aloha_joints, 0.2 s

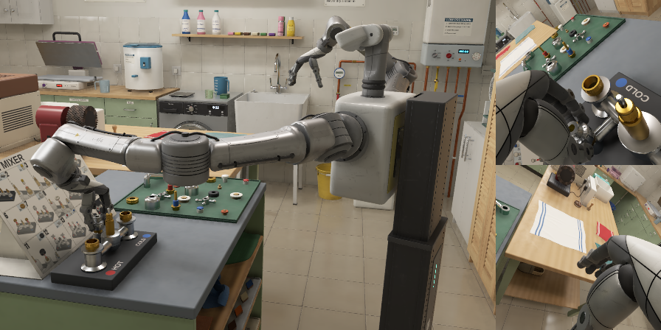R joints 27 99 15 110 -83 92 -150, 446 -400 1238, 0 0 -100, 100 0 0, 104, tips 9 -10 133, 25 112 135, 7 113 135, -11 113 131. L joints 55 77 -49 65 127 -88 -82, 598 546 946, -4 -4 -100, -15 99 -3, 27, tips 15 -27 134, 26 -68 135, 6 -73 135, -11 -46 60. Torso joints 692. Base. Camera -352 1360 1464, 49 -82 -28, -85 -52 2
[0.954, 1.345, -0.855, 1.128, 2.210, -1.543, -1.435, 0.26, 0.015, -0.027, 0.134, 0.026, -0.068, 0.135, 0.006, -0.073, 0.135, -0.011, -0.046, 0.060, 0.475, 1.727, 0.264, 1.928, -1.453, 1.607, -2.622, 1.00, 0.009, -0.010, 0.133, 0.025, 0.112, 0.135, 0.007, 0.113, 0.135, -0.011, 0.113, 0.131, 0.692, 0.000, 0.000, 0.000]

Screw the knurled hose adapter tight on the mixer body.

[0.956, 1.344, -0.854, 1.128, 2.210, -1.542, -1.435, 0.34, 0.014, -0.023, 0.133, 0.025, -0.076, 0.134, 0.006, -0.080, 0.135, -0.011, -0.045, 0.063, 0.474, 1.727, 0.265, 1.928, -1.453, 1.607, -2.622, 1.00, 0.009, -0.010, 0.133, 0.025, 0.112, 0.135, 0.007, 0.113, 0.135, -0.011, 0.113, 0.131, 0.692, 0.000, 0.000, 0.000]
